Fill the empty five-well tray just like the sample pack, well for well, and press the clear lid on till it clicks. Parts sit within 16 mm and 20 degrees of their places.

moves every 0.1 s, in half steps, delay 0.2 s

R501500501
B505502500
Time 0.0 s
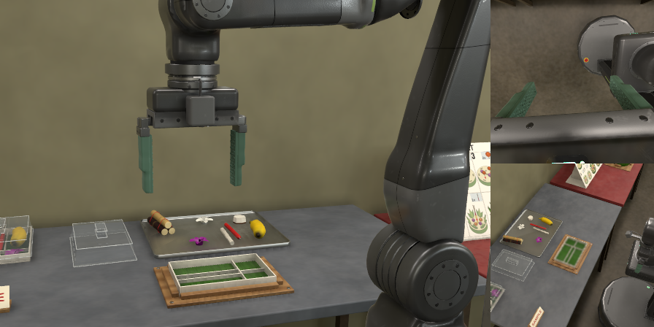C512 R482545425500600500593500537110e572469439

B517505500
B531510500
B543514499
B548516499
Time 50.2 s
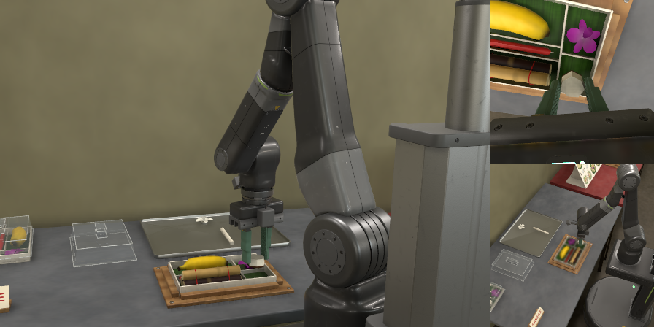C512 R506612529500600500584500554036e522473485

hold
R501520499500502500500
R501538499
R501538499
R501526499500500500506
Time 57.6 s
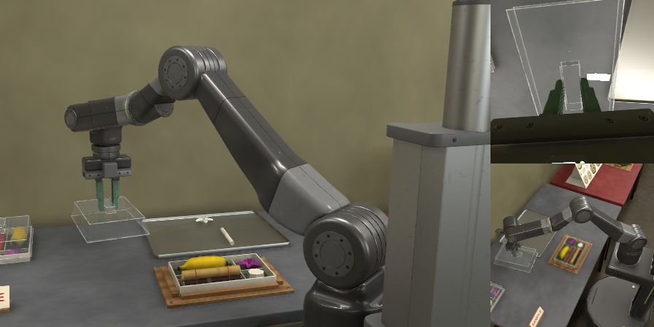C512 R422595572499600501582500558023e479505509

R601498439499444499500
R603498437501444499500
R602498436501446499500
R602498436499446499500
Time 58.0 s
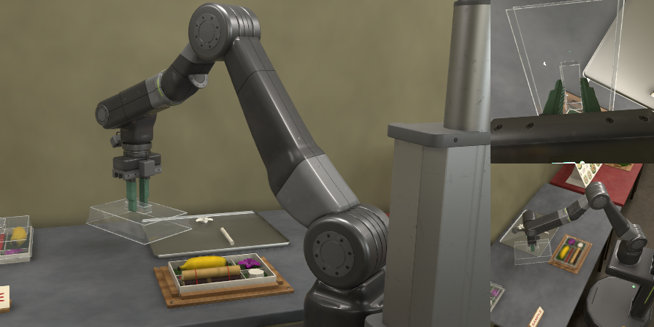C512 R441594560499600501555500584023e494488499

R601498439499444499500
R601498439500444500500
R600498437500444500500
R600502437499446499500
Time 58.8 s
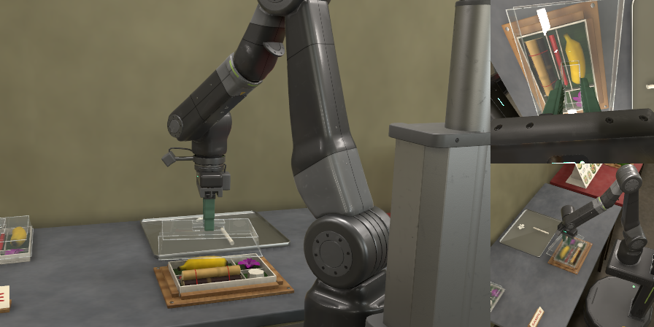C512 R486599533499600500473500596023e520473481

R506526495
R503508497
hold
hold
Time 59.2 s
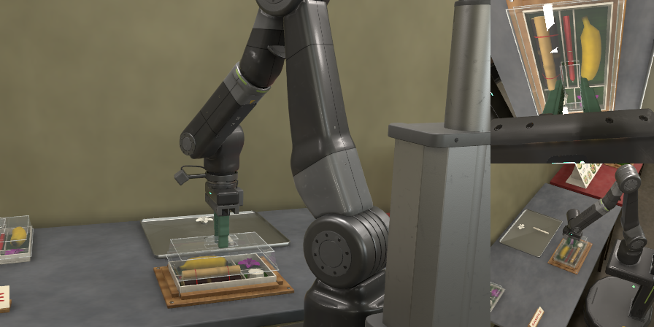C512 R487604532500600500470500595023e518474483

R500498500
hold
R499500501
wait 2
R500498500
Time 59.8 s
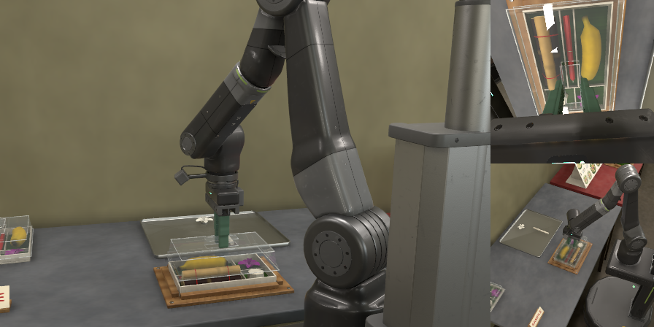C512 R487604532500600500470500595023e518474483

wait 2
R501510499
R500522500
R500524500
R501520499
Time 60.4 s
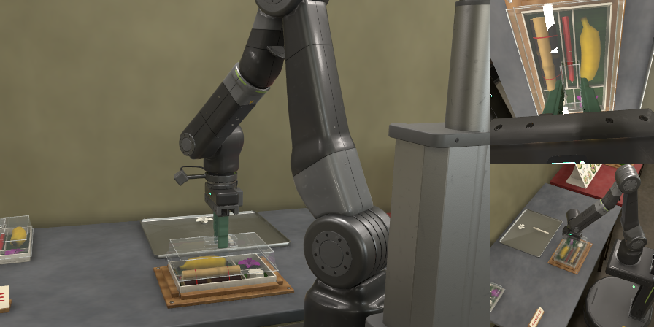C512 R487606532500600500470500595023e516474484

R501510499
hold
R501500499
hold
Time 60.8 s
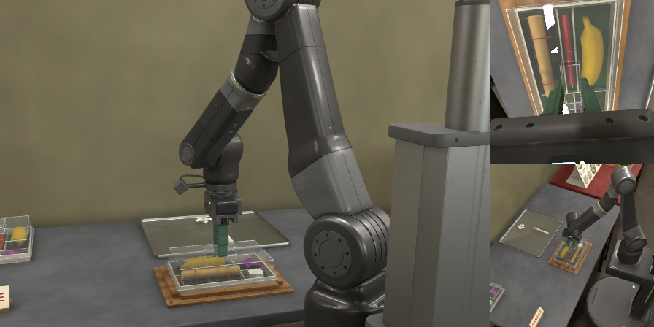C512 R487609532500600500470500595023e514475486

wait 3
R501500499
hold
hold
R501506499
R501510499
R501514499
R503518500
R501518499
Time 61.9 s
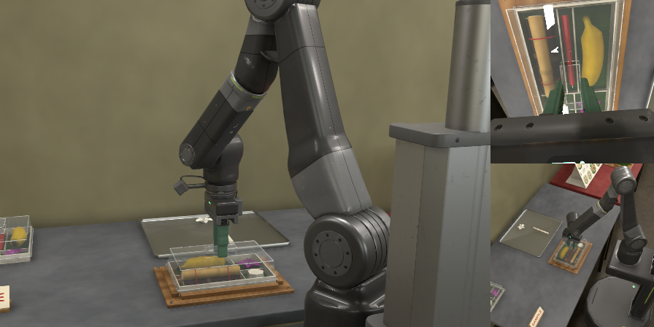C512 R487610532500600500470500595023e514476486

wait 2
R501510499
R501504499
R501496499
R501490499
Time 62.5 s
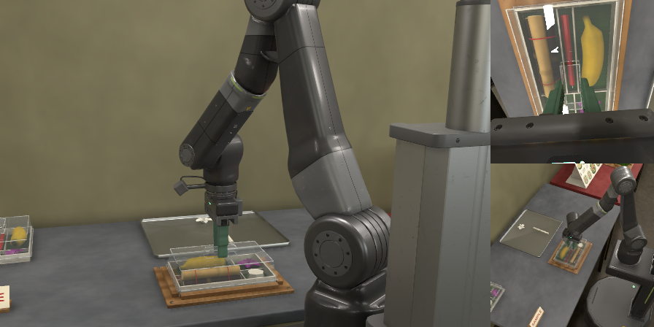C512 R487610532500600500470500595023e514476486

hold
hold
hold
R503502500
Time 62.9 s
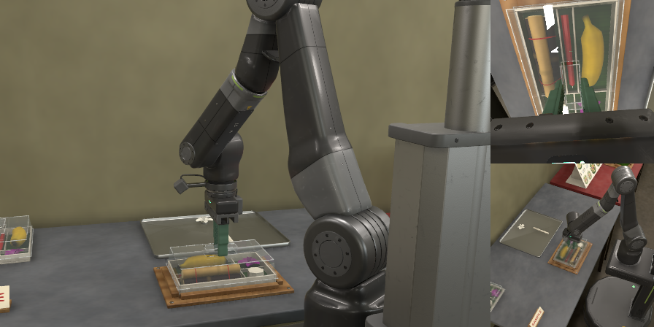C512 R487609532500600500470500595023e515475485

R503506500499500501517
R500504500
hold
hold
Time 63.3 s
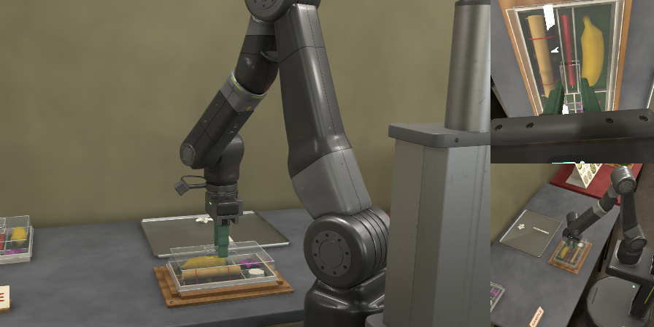C512 R487610532500600500470500595023e514476486

R501500499
hold
R501496499500500500530
R501480499
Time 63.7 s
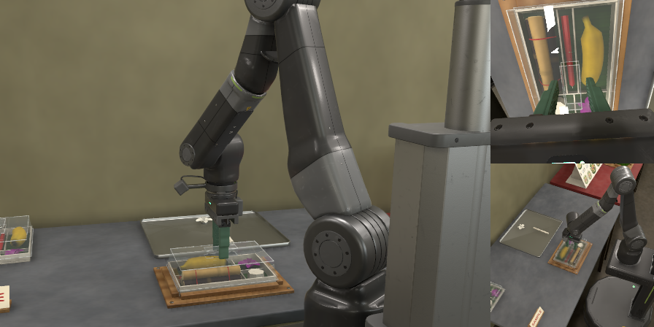C512 R487610532500600500470500595040e514476486

R501458499
R506430495
R510412488
R515408478
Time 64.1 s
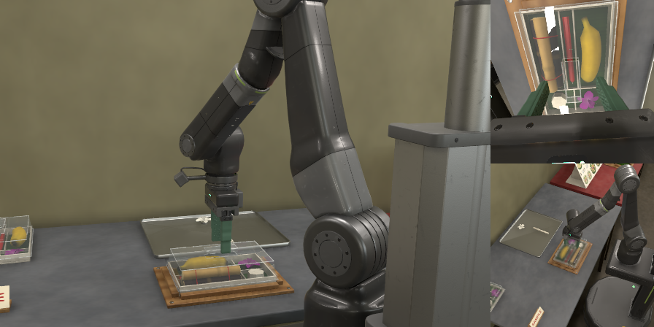C512 R487601532500600500470500595070e521473481

R519414474
R518434478
R510456485
R505478493
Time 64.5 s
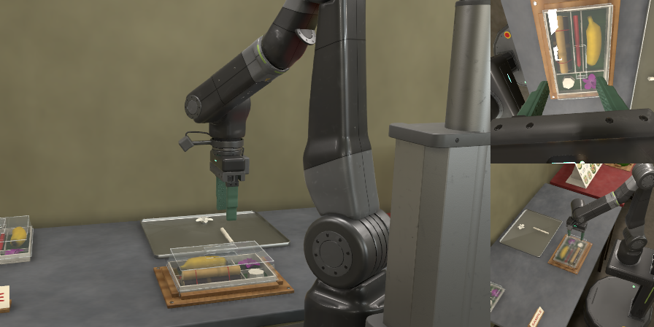C512 R491582527499600500470500595070e535469467

hold
hold
hold
hold
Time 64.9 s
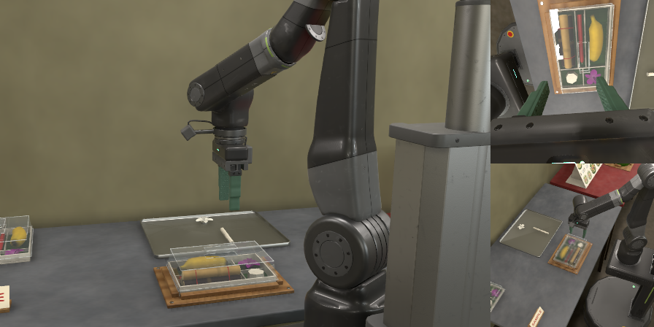C512 R491580526500600500470500595070e537469466

hold
hold
hold
hold
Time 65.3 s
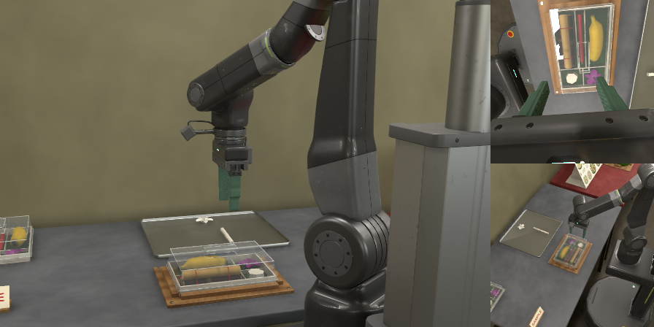C512 R491580526500600500470500595070e537469466

R501500499
hold
hold
hold
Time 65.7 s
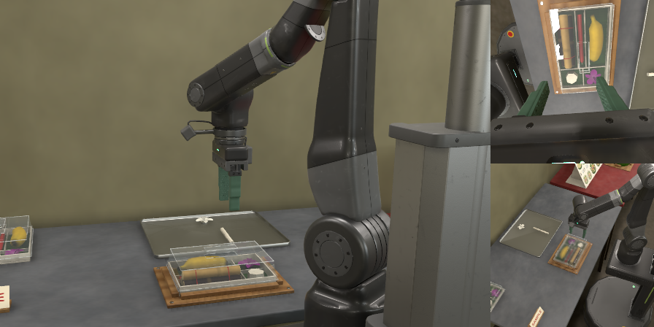C512 R491580526500600500470500595070e537469466

done
